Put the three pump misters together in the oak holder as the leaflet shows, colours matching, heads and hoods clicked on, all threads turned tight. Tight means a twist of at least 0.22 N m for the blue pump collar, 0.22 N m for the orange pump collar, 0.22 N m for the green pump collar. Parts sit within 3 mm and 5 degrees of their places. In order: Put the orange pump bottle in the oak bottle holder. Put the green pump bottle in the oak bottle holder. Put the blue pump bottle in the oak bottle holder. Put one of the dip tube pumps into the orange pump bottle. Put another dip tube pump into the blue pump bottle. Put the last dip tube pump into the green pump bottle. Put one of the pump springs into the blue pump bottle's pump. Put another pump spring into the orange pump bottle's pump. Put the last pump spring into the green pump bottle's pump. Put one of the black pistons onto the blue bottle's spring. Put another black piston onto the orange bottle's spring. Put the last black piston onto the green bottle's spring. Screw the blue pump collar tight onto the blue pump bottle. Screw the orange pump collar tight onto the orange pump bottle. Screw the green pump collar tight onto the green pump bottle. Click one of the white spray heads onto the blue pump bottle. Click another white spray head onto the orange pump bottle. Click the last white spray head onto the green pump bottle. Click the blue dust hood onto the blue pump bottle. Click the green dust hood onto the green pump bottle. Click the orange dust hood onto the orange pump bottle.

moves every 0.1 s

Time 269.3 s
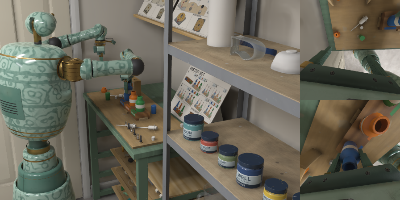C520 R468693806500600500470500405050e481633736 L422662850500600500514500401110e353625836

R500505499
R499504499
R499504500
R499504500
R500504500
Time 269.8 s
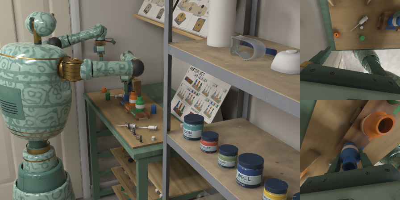C520 R468696806499600500470500405050e480634736 L422662850500600500514500401110e353625836

R500504499
R499504499
R499505500
R500505500
R500504500
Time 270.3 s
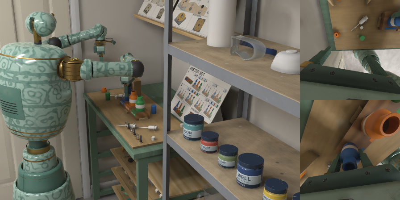C520 R468699806499600500470500405050e480636736 L422662850500600500514500401110e353625836

R499504499
R499504499
R500499500
R500499500
hold
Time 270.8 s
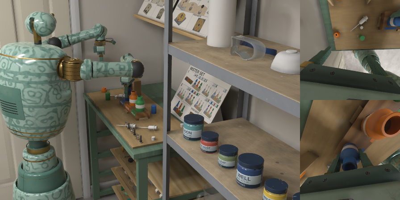C520 R468700806499600500470500405050e480636736 L422662850500600500514500401110e353625836

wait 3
R499500499500500500516
hold
hold
R500499500
hold
